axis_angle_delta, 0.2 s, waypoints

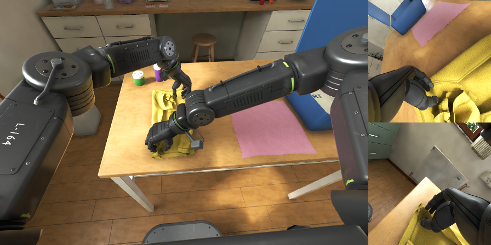R 372 52 24, 0 11 -99, -1 99 11, 20, tips 12 23 104, 18 56 105, 4 56 105, -11 56 102, -24 58 92. L 607 -24 32, 0 25 -97, -9 96 25, 19, tips 12 -24 104, 17 -55 105, 3 -55 105, -10 -56 102, -23 -57 92. Base. Camera 130 -6 461, 62 -5 -79, -8 -100 0

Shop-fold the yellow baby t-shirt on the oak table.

right position: 0.0 -1.0 0.1; rotation: -1.00 -0.09 0.00 2.5; gripper: 2.4; thumb: 0.0 -0.1 0.0; index: 0.0 0.1 0.0; middle: 0.0 0.2 0.0; ring: 0.0 0.2 0.0; little: 0.0 0.1 0.0
left position: -0.1 -0.1 0.1; rotation: -0.99 0.13 0.00 1.5; gripper: 2.4; thumb: 0.0 0.2 0.0; index: 0.0 -0.2 0.0; middle: 0.0 -0.2 0.0; ring: 0.0 -0.2 0.0; little: 0.0 -0.2 0.0
base: 0.0 0.0 0.0
